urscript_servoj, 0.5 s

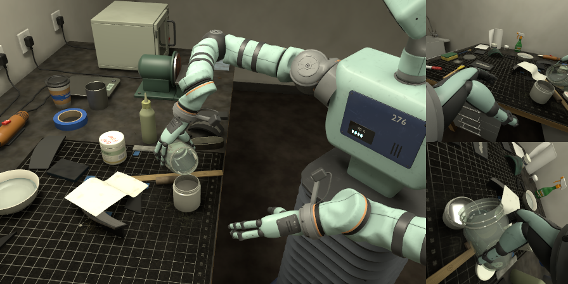R joints 48 87 -38 122 -142 101 -153, 430 -350 113, -24 -6 -97, 95 -21 -23, 77, tips 13 -6 105, 17 87 105, 4 81 106. L joints 91 52 -90 121 34 -38 150, 446 -52 136, -11 -77 -62, -99 14 0, 81, tips 13 10 103, 18 -89 104, 4 -89 105. Torso joints 273. Camera 830 256 687, -53 -61 -59, -77 64 3
servoj([0.8432, 1.5150, -0.6644, 2.1344, -2.4846, 1.7653, -2.6680]) # right
rq_move(12) # right
set_thumb([0.013, -0.006, 0.105]) # right
set_index([0.017, 0.087, 0.105]) # right
set_middle([0.004, 0.081, 0.106]) # right
servoj([1.5842, 0.9123, -1.5788, 2.1147, 0.5900, -0.6682, 2.6249]) # left
rq_move(0) # left
set_thumb([0.013, 0.010, 0.103]) # left
set_index([0.018, -0.089, 0.104]) # left
set_middle([0.004, -0.089, 0.105]) # left
set_torso([0.273])

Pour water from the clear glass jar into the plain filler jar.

servoj([0.8473, 1.5158, -0.6644, 2.1346, -2.4835, 1.7698, -2.6706]) # right
rq_move(59) # right
set_thumb([0.014, 0.019, 0.107]) # right
set_index([0.017, 0.075, 0.108]) # right
set_middle([0.004, 0.069, 0.105]) # right
servoj([1.5834, 0.9128, -1.5785, 2.1156, 0.5893, -0.6687, 2.6253]) # left
rq_move(2) # left
set_thumb([0.013, 0.011, 0.103]) # left
set_index([0.018, -0.089, 0.105]) # left
